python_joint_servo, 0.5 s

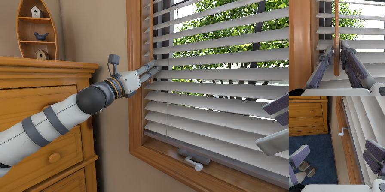R joints 156 73 106 123 116 93 23, 320 -233 1130, 60 32 -73, 58 -81 12, 120. L joints 109 19 116 80 13 8 69, 597 -72 1245, 58 -72 39, -78 -62 0, 19. Torso joints 399. Camera 143 -9 1220, 98 -10 -17, -10 -100 0
right.servo_j([2.721, 1.273, 1.849, 2.139, 2.030, 1.627, 0.403])
right.gripper.move(0.120)
left.servo_j([1.896, 0.329, 2.024, 1.392, 0.224, 0.143, 1.201])
left.gripper.move(0.019)
torso.move(0.399)

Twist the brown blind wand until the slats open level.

left.servo_j([1.783, 0.149, 2.171, 1.544, -0.127, 0.734, 1.140])
left.gripper.move(0.026)
